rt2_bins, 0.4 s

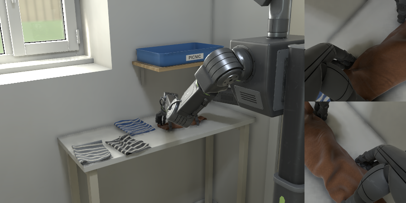R 646 -86 812, 0 7 -100, 98 20 2, 81, tips 12 -11 103, 18 88 104, 3 89 105, -11 91 102, -24 87 87. L 660 57 811, 1 -7 -100, -99 13 -2, 81, tips 13 10 103, 18 -88 105, 3 -89 105, -11 -90 102, -24 -88 86. Base. Camera -695 891 1420, 84 -47 -29, -49 -87 -3

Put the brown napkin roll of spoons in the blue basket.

0 129 128 127 128 128 128 57 128 142 131 128 119 130 128 123 128 128 122 128 128 125 130 128 128 128 128 128 128 13 128 122 129 128 132 128 129 131 128 128 132 128 128 129 128 128 128 128
